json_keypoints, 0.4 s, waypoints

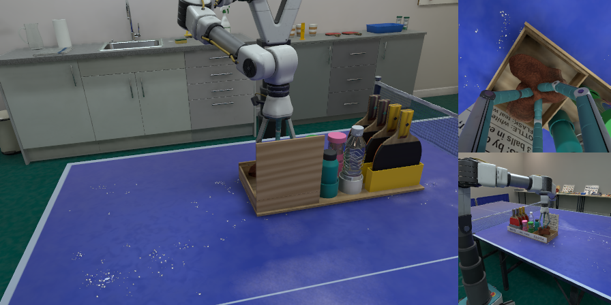R 651 -199 107, 0 0 -100, -9 100 0, 13, tips 0 -8 198, 16 3 198, -6 12 198. Base. Camera 1500 -492 576, -88 16 -44, 19 98 -4
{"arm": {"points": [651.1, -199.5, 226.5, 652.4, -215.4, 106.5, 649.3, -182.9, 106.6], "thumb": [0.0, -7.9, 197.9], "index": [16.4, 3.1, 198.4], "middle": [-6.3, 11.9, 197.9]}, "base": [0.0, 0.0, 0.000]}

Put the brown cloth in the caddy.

{"arm": {"points": [650.6, -199.5, 175.6, 651.6, -209.1, 55.6, 649.8, -189.2, 55.7], "thumb": [0.0, 10.0, 191.3], "index": [-8.7, -5.1, 189.3], "middle": [9.8, -5.9, 188.9]}}
